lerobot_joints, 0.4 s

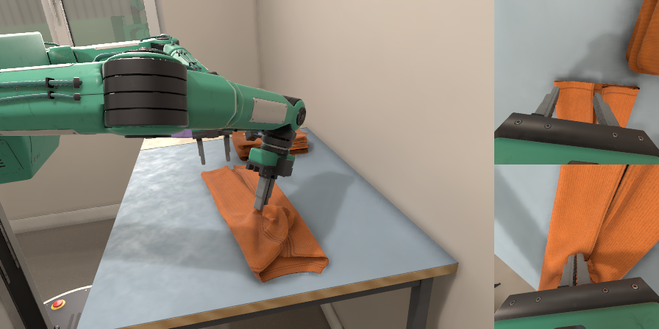R joints 93 31 -111 79 -76 94 -79, 606 -241 37, -37 -18 -91, 74 53 -41, 3. L joints 90 22 -101 101 89 -79 -16, 544 33 54, -1 0 -100, 100 -7 -1, 61. Torso joints 535. Base. Camera 461 -898 428, 17 90 -40, 97 -22 -9
{"right_j1.pos": 92.9, "right_j2.pos": 31.3, "right_j3.pos": -110.9, "right_j4.pos": 79.0, "right_j5.pos": -75.7, "right_j6.pos": 94.4, "right_j7.pos": -79.4, "right_grip.pos": 3, "left_j1.pos": 90.4, "left_j2.pos": 22.5, "left_j3.pos": -101.1, "left_j4.pos": 100.6, "left_j5.pos": 88.5, "left_j6.pos": -79.3, "left_j7.pos": -15.6, "left_grip.pos": 55, "t1.pos": 534.8, "forward.pos": 0.0, "left.pos": 0.0, "turn_left.pos": 0.0}

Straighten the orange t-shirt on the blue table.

{"right_j1.pos": 92.8, "right_j2.pos": 30.4, "right_j3.pos": -110.7, "right_j4.pos": 77.2, "right_j5.pos": -75.5, "right_j6.pos": 94.9, "right_j7.pos": -80.3, "right_grip.pos": 18, "left_j1.pos": 90.5, "left_j2.pos": 22.5, "left_j3.pos": -101.1, "left_j4.pos": 100.6, "left_j5.pos": 88.5, "left_j6.pos": -79.3, "left_j7.pos": -15.6, "left_grip.pos": 55, "t1.pos": 534.8, "forward.pos": 0.0, "left.pos": 0.0, "turn_left.pos": 0.0}
